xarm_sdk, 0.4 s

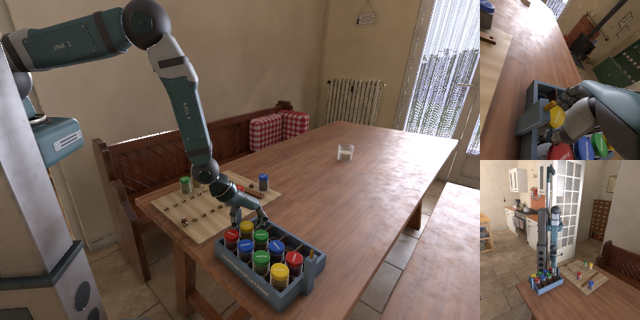R 92 -537 819, 0 0 -100, 3 -100 0, 52, tips 15 13 125, 24 81 126, 6 80 125. Base. Camera -525 -482 1303, 92 -6 -39, -7 -100 -2
arm.set_servo_cartesian([92.1, -536.7, 819.3, -180.0, 0.0, 1.9])
arm.set_gripper_position(461)
arm.move_thumb(14.9, 13.2, 124.7)
arm.move_index(24.3, 80.5, 126.0)
arm.move_middle(6.2, 79.9, 125.4)
base.move(0.0, 0.0, 0.0)

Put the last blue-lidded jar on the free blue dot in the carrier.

arm.set_servo_cartesian([93.1, -538.0, 856.7, -180.0, 0.1, 1.8])
arm.set_gripper_position(458)
arm.move_thumb(15.0, 12.7, 124.7)
arm.move_index(24.3, 80.4, 126.0)
arm.move_middle(6.1, 79.7, 125.4)
base.move(-0.3, 0.0, 0.0)
